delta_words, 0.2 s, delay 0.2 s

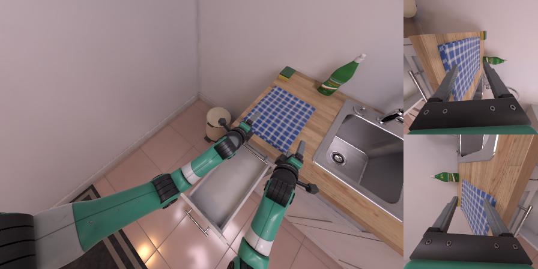R 377 508 196, 64 36 68, -25 93 -26, 61. L 232 507 332, 63 36 68, 25 -93 26, 61. Base. Camera 1503, 0 89 46, 100 0 0

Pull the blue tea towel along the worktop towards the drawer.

R near 1 tipaway 0 L near 1 tipaway 0 B564532501
